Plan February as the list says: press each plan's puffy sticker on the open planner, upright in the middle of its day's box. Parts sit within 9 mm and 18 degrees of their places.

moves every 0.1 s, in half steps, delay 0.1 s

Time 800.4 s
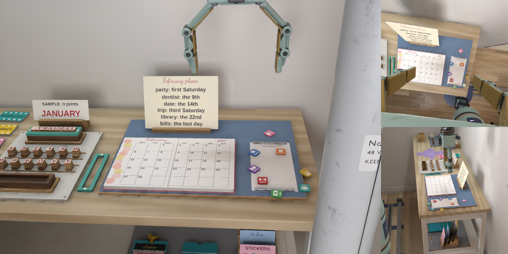C531 R521596465500600500600500490176e552421396

hold
B500497502
B500490507
B500479514
B500468522
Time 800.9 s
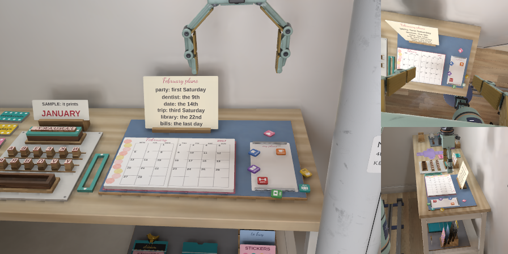C531 R521596464500600500600500491176e553421395

B499458529
B498449535
B497443539
B495438542
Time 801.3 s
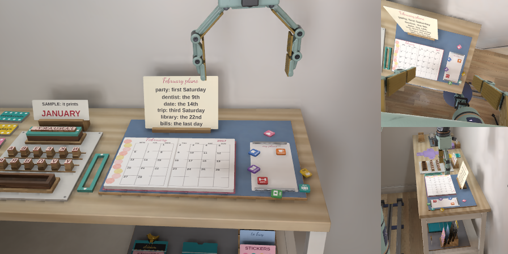C531 R527596456501600500600499500176e562421391

B492435544
B490434546
B489434546
B487437544
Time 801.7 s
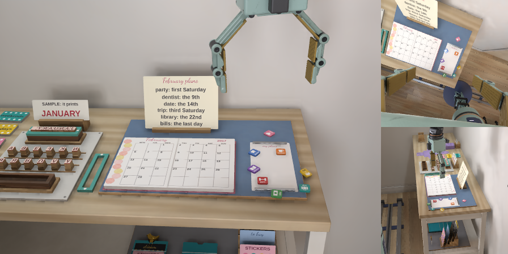C531 R538596440501600500599499515176e584421380

B485442541
B485448537
B486456532
B488465526
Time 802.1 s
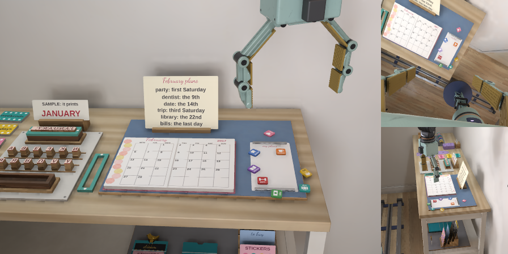C531 R546596428500600501597500524176e597421374

B490474520
B494484512
hold
hold
